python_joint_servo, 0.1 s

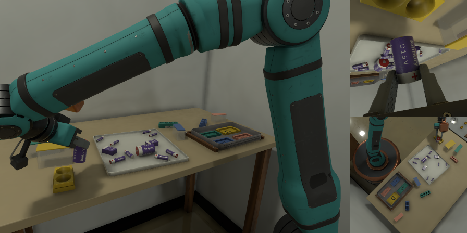R joints -75 14 103 -46 92 127, 381 561 101, 61 -53 -60, 66 75 1, 33. Camera -243 541 367, 88 -37 -29, -37 -93 6
arm.servo_j([-1.305, 0.249, 1.791, -0.810, 1.611, 2.217])
arm.gripper.move(0.033)

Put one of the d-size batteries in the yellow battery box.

arm.servo_j([-1.386, 0.324, 1.764, -0.913, 1.743, 2.279])
arm.gripper.move(0.021)
